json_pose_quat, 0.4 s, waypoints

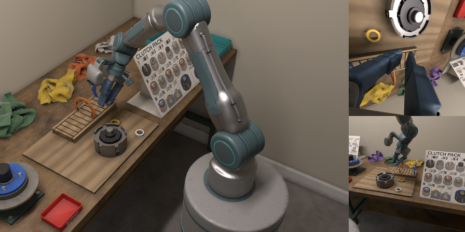R 595 103 163, 4 47 -88, -4 88 47, 12. Base. Camera -407 745 1108, 52 -55 -65, -69 -72 5
{"arm": {"position": [0.595, 0.103, 0.163], "rotation": [0.025, -0.015, 0.970, 0.242], "gripper": 0.012}, "base": [0.000, 0.000, 0.000]}

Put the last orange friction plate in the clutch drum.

{"arm": {"position": [0.695, 0.128, 0.155], "rotation": [0.002, -0.128, 0.992, 0.021]}}
